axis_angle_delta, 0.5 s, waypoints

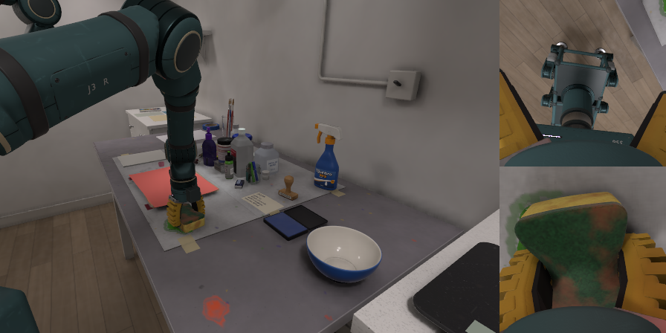R 603 -192 16, 0 0 -100, 81 -59 0, 49. L 515 49 327, 0 0 -100, 0 -100 0, 87. Camera -16 -501 427, 91 19 -36, 21 -98 0

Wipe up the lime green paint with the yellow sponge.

right position: -2.3 1.8 1.4; rotation: -0.67 -0.70 -0.23 0.1; gripper: 4.7
left position: 0.0 0.0 0.0; gripper: 8.7
